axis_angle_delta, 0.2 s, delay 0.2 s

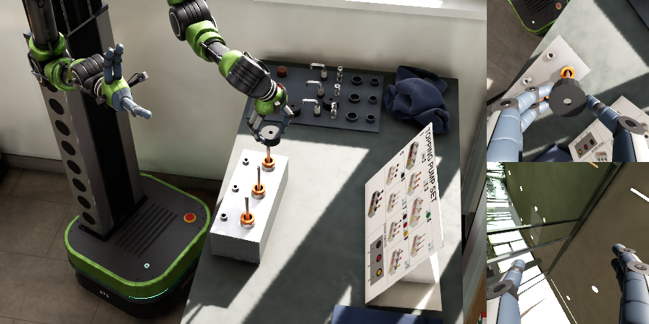R 491 -376 628, 68 -24 69, -65 24 72, 126, tips 0 -75 146, 12 74 147, -12 74 147. L 608 -5 245, 0 0 -100, 53 85 0, 45, tips 0 32 145, 12 -31 146, -12 -31 146. Base. Camera 1338 -1191 1551, -40 58 -71, 84 55 -3

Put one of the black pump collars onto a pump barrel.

right position: -0.1 0.1 0.0; rotation: -0.93 -0.36 0.00 0.1; thumb: 0.0 0.0 0.0; index: 0.0 0.0 0.0; middle: 0.0 0.0 0.0
left position: -1.3 0.8 -4.8; rotation: 0.00 0.00 1.00 22.5; gripper: 3.1; thumb: 0.0 -1.8 -0.4; index: 0.0 1.4 -0.3; middle: 0.0 1.4 -0.3
base: 0.0 0.0 0.0
